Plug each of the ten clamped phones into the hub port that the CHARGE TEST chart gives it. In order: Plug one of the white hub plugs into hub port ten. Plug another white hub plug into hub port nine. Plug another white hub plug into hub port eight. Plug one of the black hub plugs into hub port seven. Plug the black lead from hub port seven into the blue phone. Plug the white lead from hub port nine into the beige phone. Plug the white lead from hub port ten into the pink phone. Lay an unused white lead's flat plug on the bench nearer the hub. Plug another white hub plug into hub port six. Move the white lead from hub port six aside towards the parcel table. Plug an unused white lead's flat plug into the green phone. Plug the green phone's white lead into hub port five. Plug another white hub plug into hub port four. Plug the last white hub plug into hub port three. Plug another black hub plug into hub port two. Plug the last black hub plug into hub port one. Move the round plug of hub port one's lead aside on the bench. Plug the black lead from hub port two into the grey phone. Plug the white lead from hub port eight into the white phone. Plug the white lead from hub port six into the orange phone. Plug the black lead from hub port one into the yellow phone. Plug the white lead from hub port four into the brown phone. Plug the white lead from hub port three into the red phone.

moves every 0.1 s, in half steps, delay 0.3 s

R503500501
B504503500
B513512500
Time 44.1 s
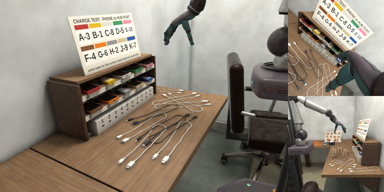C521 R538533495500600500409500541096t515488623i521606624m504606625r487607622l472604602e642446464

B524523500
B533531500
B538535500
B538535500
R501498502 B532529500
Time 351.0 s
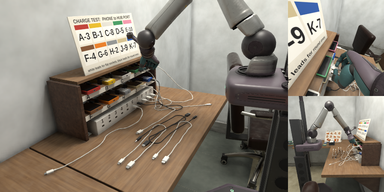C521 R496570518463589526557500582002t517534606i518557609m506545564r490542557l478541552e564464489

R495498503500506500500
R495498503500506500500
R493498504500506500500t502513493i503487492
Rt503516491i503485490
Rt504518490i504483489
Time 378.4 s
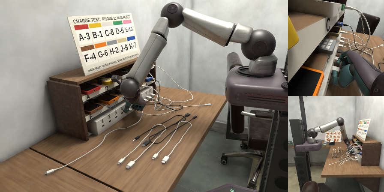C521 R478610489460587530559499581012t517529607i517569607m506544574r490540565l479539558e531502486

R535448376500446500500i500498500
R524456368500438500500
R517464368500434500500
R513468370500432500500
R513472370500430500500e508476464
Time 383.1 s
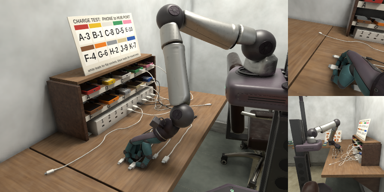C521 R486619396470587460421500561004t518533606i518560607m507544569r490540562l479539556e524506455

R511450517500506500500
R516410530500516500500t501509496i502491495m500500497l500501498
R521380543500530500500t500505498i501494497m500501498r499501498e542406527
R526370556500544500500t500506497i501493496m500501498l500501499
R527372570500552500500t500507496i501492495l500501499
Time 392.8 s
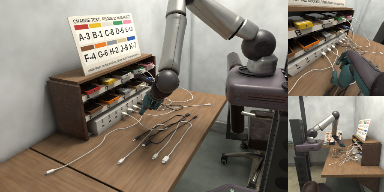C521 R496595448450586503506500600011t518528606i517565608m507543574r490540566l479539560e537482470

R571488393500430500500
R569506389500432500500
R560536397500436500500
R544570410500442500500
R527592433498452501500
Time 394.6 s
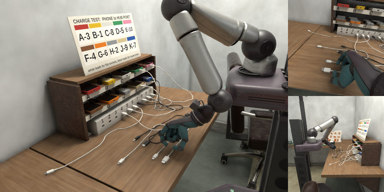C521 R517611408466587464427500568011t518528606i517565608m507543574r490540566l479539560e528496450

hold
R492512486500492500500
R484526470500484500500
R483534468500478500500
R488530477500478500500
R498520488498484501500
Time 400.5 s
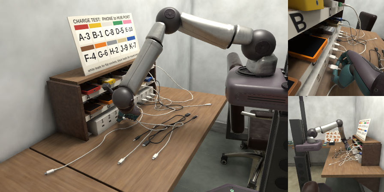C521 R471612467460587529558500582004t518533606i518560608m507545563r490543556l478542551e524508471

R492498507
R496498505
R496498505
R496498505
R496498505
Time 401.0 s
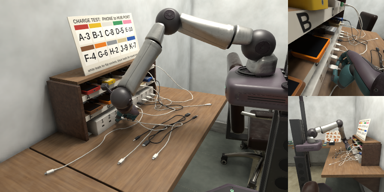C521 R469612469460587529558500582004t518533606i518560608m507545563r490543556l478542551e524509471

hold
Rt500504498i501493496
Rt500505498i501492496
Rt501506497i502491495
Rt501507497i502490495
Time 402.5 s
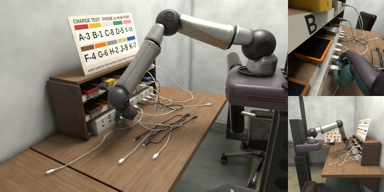C521 R468612469461587530560500580004t516533606i518560608m507545563r490543556l478542551e524510471

R489498508498504501500
hold
R488496511
R486496512t506521488
R486498512
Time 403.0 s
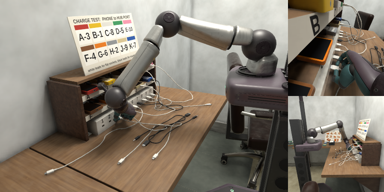C521 R467612470462587531563500577004t515534606i518560609m507545562r490543556l478542551e523512470

R488498511
R487496509
R487496509
R486496512
hold
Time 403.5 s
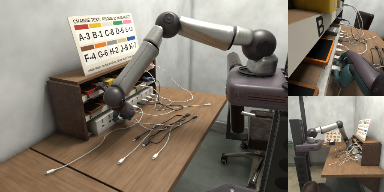C521 R465612471462587531563500577004t514534606i518560609m507545562r490543556l478542551e523512470

Rt508521488
hold
hold
R490498508
R489498508
R487496509
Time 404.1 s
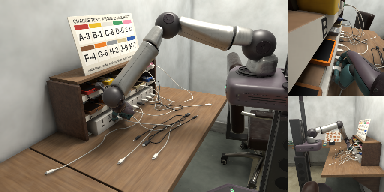C521 R465612471462587531563500577004t514534606i518560609m507545562r490543556l478542551e523512471

R488498511
hold
hold
hold
R501498502500500500500
hold
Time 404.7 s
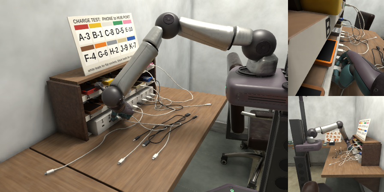C521 R464612472462587531563500577004t515534606i518560609m507545562r490543556l478542551e523513471

hold
Rt508521488
R503498501
hold
hold
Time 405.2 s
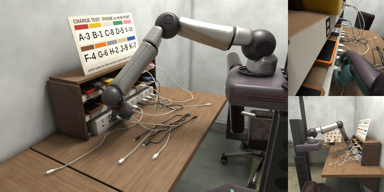C521 R464612471462587531563500578004t516533606i518560609m507545562r490543556l478542551e523512471

hold
R503498501
hold
hold
hold
Rt505518491i504482488
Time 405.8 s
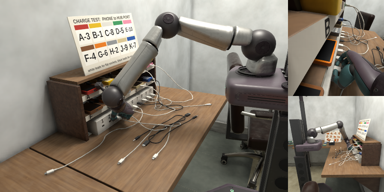C521 R464612471462587531563500578004t517533606i518559609m507545562r490543556l478542551e523512471

Rt502507497i501492496
Rt500499500i500501500
Rt500497500i500503500
Rt500495500i500505500
Rt499494500i499507499m500499505r500499502l500499501
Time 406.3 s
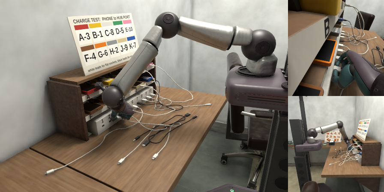C521 R464612471462587531563500578005t518532606i518560609m507545562r490543556l478542551e523512471

Rt500495500m500498507r500498506l501498505
Rt500496500m500499509r500499505l501498504
Rt500499500r500499503l501498506
R505492502m499500504r500498503
R509484500501502502500m499500503r500498504l500500504
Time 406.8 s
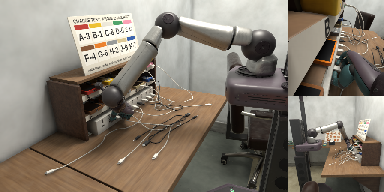C521 R464612471462587531563500577014t517526606i517566607m507543569r490541560l478540554e523512470

R529466491501508502500t501503500l500500502
R554452482501516502500i500499500
R584442479500532500500r500501501
R607440483500548500500t500501500i500498500r500501501
R617446493500562500500
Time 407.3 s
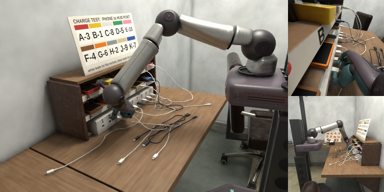C521 R468607470463587533566500575013t517527606i517567608m506543574r490539565l478539559e524508471

R620454503500570500500
R618462508499576498500
R618466511499578498500
R616470512499578498500
R616472512499578498500
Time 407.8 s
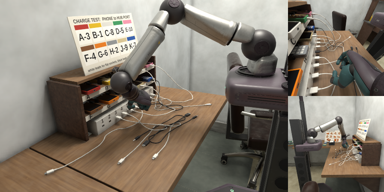C521 R493596469480586546592500539011t518528606i517566608m506543574r490540566l478539559e529498477

R618476511499578498500
R619482513500578500500
R618500515500576500500
R614522517500574500500
R599556519499570498500
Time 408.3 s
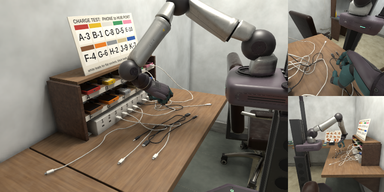C521 R519591471509587549598500482011t518528606i517566608m506543574r490540566l478539559e538490489

R579584520499562498500
R553594519497546499500
R533588514498528501500
R518558508
hold
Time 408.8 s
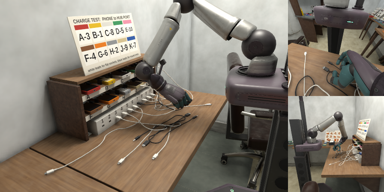C521 R540603475531586540578500438011t518528606i517566608m506543574r490540566l478539559e545493503

hold
hold
R502500499
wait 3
R502500499
hold
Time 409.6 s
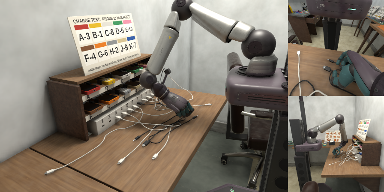C521 R542611476533587537575500434011t518528606i517566608m506543574r490540566l478539559e543498505

hold
R508506510498512501500
R512514518496522502500e527518545
R518522524497530504500e539530563
R520526523496532505500e544530565
R519530519496534505500e545534562
R515530515496532505500e546536559
R509524509497522504500e533532544
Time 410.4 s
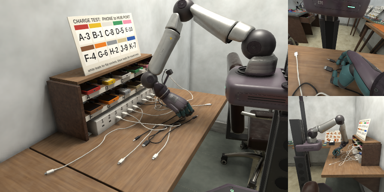C521 R544614478537588532566500425011t518528606i517566608m506543574r490540566l478539559e549502514

R505514504
R503506501
hold
hold
Rt500503499i501496499m500500499r500500499
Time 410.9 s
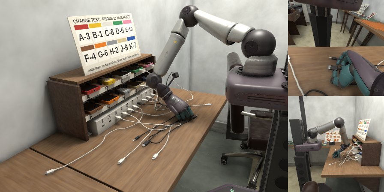C521 R546619480539589523552499414011t518528606i517566608m506543574r490540566l478539559e555507522

Rt500507498i501492497m501500497r500500497l501501498
Rt501510496i502489495
R502502499t501509497m500500497r500500497l501501497
Ri501492497m500500497r500500497
Rt500508497m500500497l500500498
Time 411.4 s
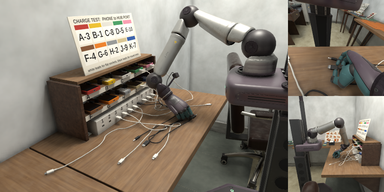C521 R546619480539589523552499414004t518533605i518561606m507543572r490540563l479540558e555507522

Rt500508497m500500497r500500497l500500498
Rt500509496i502491496m500500497l500500498
Ri502490496m500500497r500500497l500501498
hold
Rt500510496m500501497r500501498l500501498
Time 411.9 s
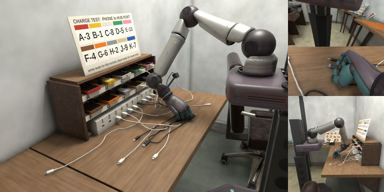C521 R546619480539589523552499414003t519534605i518561607m506543567r490540560l479540554e555507522

hold
hold
R492470493501494502500i501490495m500501499r499501499l500501499
R480438484501484502500
R464412472501468502500t500508496i501491496r499501499
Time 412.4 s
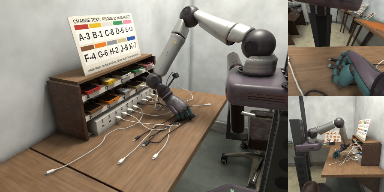C521 R546619480539589523552499414003t519534606i519561607m507544563r491541557l478541552e555507522

R455410463502452499500t500505498i501494498r500501499l500500499
R440422457502440499500t500506497i501493497r500502499
R431436453502432499500t500507496i501492496
R426450452500428500500t501509496i502491496r500501500
R423462451499426498500t501510495i502490495
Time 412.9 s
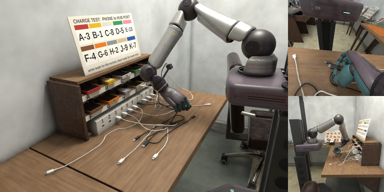C521 R538603475531589533572500430004t518534606i518560608m506545563r490543556l478542551e550498513

R421474452500426500500
R420484453502424499500
R420494457502424499500t501511495
R419502460500424500500
R416510464501424502500
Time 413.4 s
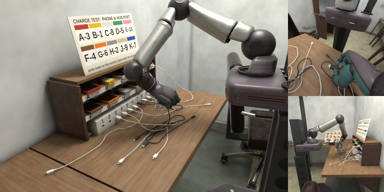C521 R519595465509589544598500479004t518534606i518560608m506545563r490543556l478542550e536498494

R417518465501424502500
R417526468501424502500
R416534471501426502500
R412542477500428500500
R410546485500430500500
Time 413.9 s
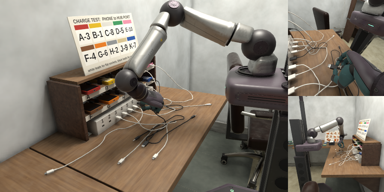C521 R499598456484589542593499536004t518534606i518560608m506545563r490543556l478542550e527503477

R407546496498434501500
R405544509499442503500
R411540521499462503500
R421532527499480503500
R445520525
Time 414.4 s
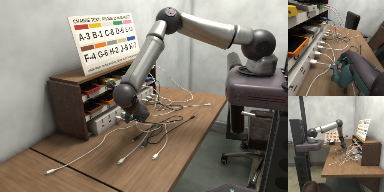C521 R478608453466589529563499578004t518534606i518560608m506545563r490543556l478542550e524509469

R468508520
R486502512
R493498508t500507496i501492496
Rt500504498i501495498
hold
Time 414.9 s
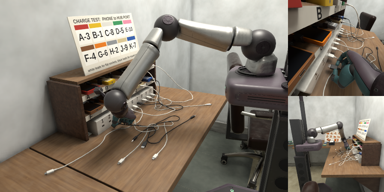C521 R466612457463589525556500583004t518534606i518560608m506545563r490543556l478542550e522515468

hold
hold
hold
hold
R504498503
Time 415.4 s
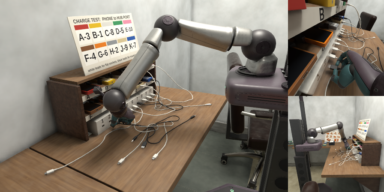C521 R465612457462589525556500583004t518533606i518560608m506545563r490543556l478542550e522515468

hold
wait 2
R496496505501504502500
R489496508502506504500
R489496508502506504500
R492498507
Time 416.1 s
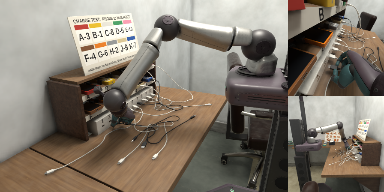C521 R465612458462589526557500582004t518533606i518560608m506545563r490543556l478542550e522515468

R496498505
R496498505
R496498505
R496498505
hold
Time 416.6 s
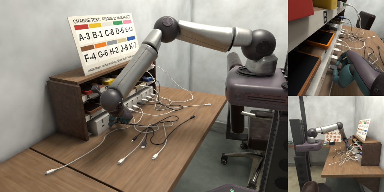C521 R463612459462588527559500581004t518533606i518560608m506545563r490543556l478542550e522516467

Rt502506498i501494497
Rt502507497i501493496
Rt502508497i501492496
Rt502509496i501491495
Rt502512494i502488493l501500501
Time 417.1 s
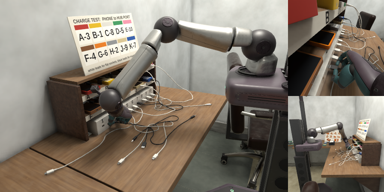C521 R462612459462588527559500581004t518534606i518560608m506545563r490543556l478542550e522516467

R500498504500502500500t503519490i504482489m500500501r500499501
Rt503521488i504481487
R497498504500506500500t504522487i505480486
R497498504500508500500m500500499r500500499
R494498506500508500500
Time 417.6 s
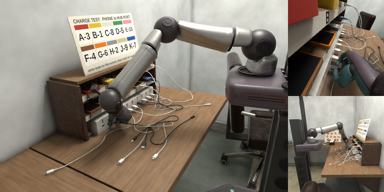C521 R462612459462588528559500581004t517534606i518560608m506545563r490543557l478542551e522516467

R495498507500508500500
R493498508500508500500
R491498509
R490498510501506502500
R488498511
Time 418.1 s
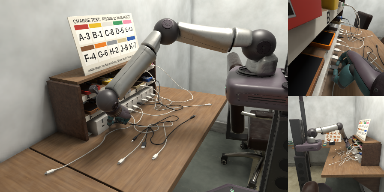C521 R462612459464589530563500578004t517534606i518560608m506545563r490543556l478542551e521518466

hold
R489496513
R489496513
R487496514
R487498514
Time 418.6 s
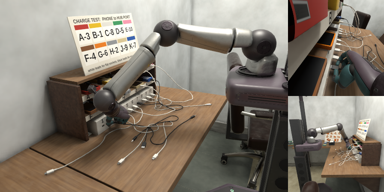C521 R461612460465588531565499576004t515534606i518561608m506545563r490543556l478542551e521519465

R487498514
R489496513
R488496511
hold
hold
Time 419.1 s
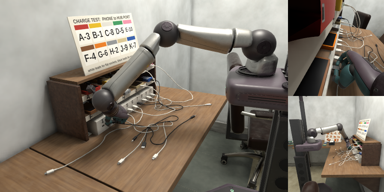C521 R459612461465588531565500576004t515534606i518561608m506545563r490543556l478542551e521520465

hold
R503498501500500500500
hold
hold
Rt508522487
R503498501
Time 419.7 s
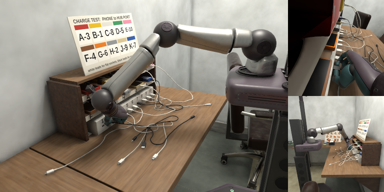C521 R459612461465588531565499576004t515534606i518560608m506545563r490543556l478542551e521520465

hold
hold
hold
hold
Rt505517491i504484490
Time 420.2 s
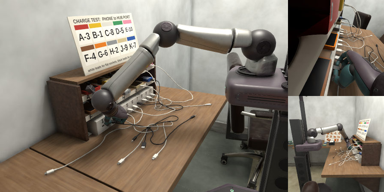C521 R459612461465588531565499576004t516534606i518560608m506545563r490543556l478542551e521520465

Rt501506497i501494497
Rt500499500i500501500
Rt500496501i500503500
Rt500495501i500505500
hold
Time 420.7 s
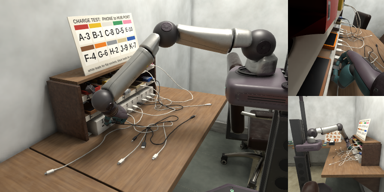C521 R459612461465588531565499576004t517533606i518560608m506545563r490543556l478542551e521520465

Rt500499499
Ri499502500
R504496500
R506490499
R511480496
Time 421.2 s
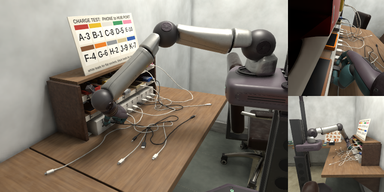C521 R459612461465588531565499576011t517529607i518565608m506545563r490543556l478542551e521520465

R528464485499486503500m500499502r500499502l500499501
R547452474499470503500t500499500m500499506r500499504l500498503
R561448466501446502500m500500507l501497504
R564450467500428500500i500499500m500500506r500499506l500499505
R564458467500416500500m500500506
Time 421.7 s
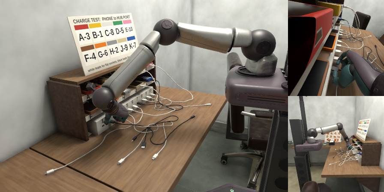C521 R463607459462588528559500581011t517529606i517566608m507544565r490542558l478541552e522513468

R561464469500412500500r500499505l500500503
R560472467500410500500r500500502
R556474469500410500500r500500502
R556478469500410500500m500500501l500500501e553438544
R556480469499410503500e555446550
